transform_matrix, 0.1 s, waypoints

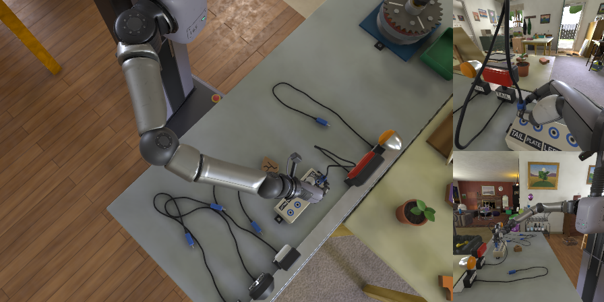R 652 -132 945, 12 75 -65, 99 -16 -1, 3, tips 12 29 104, 14 50 106, 5 38 53, -8 36 47. Base. Camera 525 -453 1937, -14 23 -96, 82 57 1
matrix: 0.113 0.986 0.120 0.652 0.640 -0.165 0.750 -0.132 0.760 -0.008 -0.650 0.945; gripper: 0.003; thumb: 0.012 0.029 0.104; index: 0.014 0.050 0.106; middle: 0.005 0.038 0.053; ring: -0.008 0.036 0.047
base: 0.000 0.000 0.000

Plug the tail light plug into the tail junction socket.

matrix: 0.102 0.986 0.128 0.650 0.645 -0.164 0.746 -0.133 0.757 0.006 -0.653 0.929; gripper: 0.000; thumb: 0.016 0.045 0.099; index: 0.015 0.034 0.100; ring: -0.008 0.035 0.047
base: 0.001 0.000 0.001
